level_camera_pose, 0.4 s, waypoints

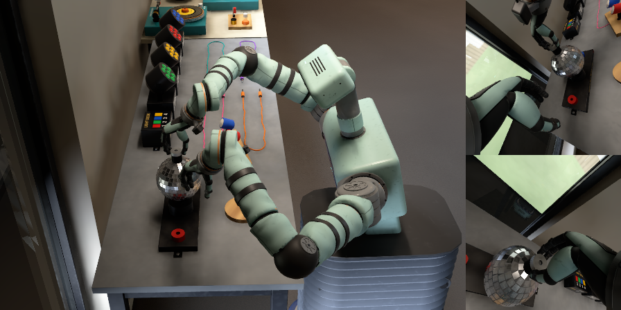R -172 911 1325, 3 100 1, -96 3 28, 29, tips 11 19 104, 19 60 106, 4 60 106. L -100 895 1127, 0 100 0, 79 0 -61, 44, tips 13 -11 104, 20 -67 106, 5 -68 105. Base. Camera 1149, -1 57 82, 100 1 0
R457728581503600501404503528029t500500500i500500500m500500500 L475724532500600500579500439044t500500500i500500500m500500500 B500500500

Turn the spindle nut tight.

R457728581503600501422503437034t501497500i501502499m501503499
